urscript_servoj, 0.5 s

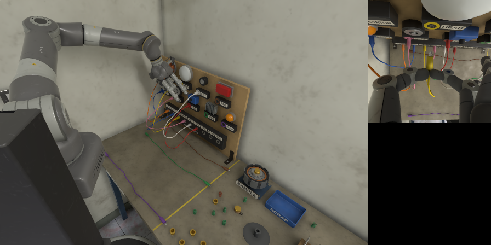R joints -23 69 -79 96 -88 -68 -89, 632 -318 312, 17 -29 -94, -80 -60 5, 0, tips 0 -13 157, 30 112 167, 0 10 160, -30 112 167. Torso joints 929. Base. Camera -367 -329 798, 82 -6 -58, -7 -100 0
servoj([-0.4078, 1.2037, -1.3736, 1.6799, -1.5415, -1.1872, -1.5490])
rq_move(255)
set_thumb([0.000, -0.013, 0.157])
set_index([0.030, 0.112, 0.167])
set_middle([0.000, 0.010, 0.160])
set_ring([-0.030, 0.112, 0.167])
set_torso([0.929])
set_base([0.000, 0.000, 0.0000])

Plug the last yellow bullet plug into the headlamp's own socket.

servoj([-0.3430, 1.2234, -1.3557, 1.5998, -1.5343, -1.1932, -1.5318])
set_thumb([0.000, -0.011, 0.156])
set_middle([0.000, 0.005, 0.157])
set_base([0.000, 0.000, -0.0005])
